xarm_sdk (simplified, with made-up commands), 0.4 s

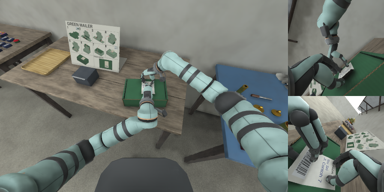R 587 -23 872, 1 0 -100, 42 91 1, 35, tips 13 16 104, 19 64 105, 4 62 105. L 503 -24 888, 64 -1 -77, -77 -5 -64, 22, tips 12 -19 104, 17 -54 105, 4 -54 105. Base. Head 0 46. Camera 146 0 1342, 58 0 -81, 0 -100 0
right.set_servo_cartesian([587.0, -23.0, 872.1, 179.6, 0.3, 155.4])
right.set_gripper_position(366)
right.move_thumb(13.1, 15.5, 103.9)
right.move_index(18.6, 63.9, 105.0)
right.move_middle(3.5, 61.8, 104.7)
left.set_servo_cartesian([503.2, -24.4, 888.1, -140.5, -2.3, -88.4])
left.set_gripper_position(233)
left.move_thumb(12.5, -19.0, 104.3)
left.move_index(17.5, -53.8, 105.3)
left.move_middle(3.7, -53.6, 105.1)
base.move(0.0, 0.0, 0.0)
head.move(0.0, 46.1)

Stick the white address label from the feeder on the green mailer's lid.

right.set_servo_cartesian([587.3, -24.0, 869.3, 180.0, 0.2, 155.4])
right.set_gripper_position(399)
right.move_thumb(13.0, 15.0, 104.0)
right.move_index(17.6, 64.9, 106.0)
right.move_middle(3.3, 67.1, 106.9)
left.set_servo_cartesian([484.3, -24.1, 887.4, -149.8, -2.0, -88.1])
left.set_gripper_position(170)
left.move_thumb(12.5, -25.0, 104.3)
left.move_middle(3.8, -53.5, 105.1)
